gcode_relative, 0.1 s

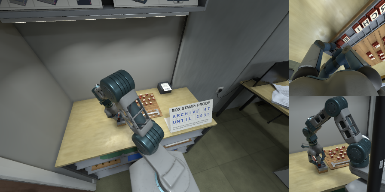R 507 237 63, 0 -17 -98, 1 -98 17, 13, tips 0 -16 157, -23 0 97, 0 16 158, 15 0 129. Base. Camera 19 145 753, 68 -17 -71, -24 -97 0

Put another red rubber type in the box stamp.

G91 G1 X-0.1 Y-1.9 Z-2.5 A2.5 B0.0 C0.0 S0.5
